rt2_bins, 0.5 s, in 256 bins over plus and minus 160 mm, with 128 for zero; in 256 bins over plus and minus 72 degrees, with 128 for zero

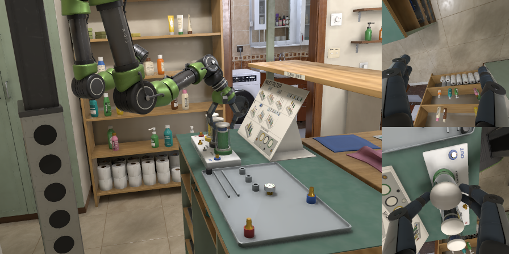R 512 -96 1004, -5 2 -100, -92 39 6, 53, tips 0 -36 146, 12 34 147, -12 35 147. L 344 461 1051, 17 10 -98, -78 62 -7, 126, tips 0 75 145, 12 -74 147, -12 -74 147. Base. Camera -161 -1171 1345, 43 86 -26, 89 -46 -5

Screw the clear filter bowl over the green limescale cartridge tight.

0 127 127 127 128 128 54 182 128 133 127 128 124 127 128 123 127 128 128 128 128 128 128 0 128 128 128 128 128 128 128 128 128 128 128 128
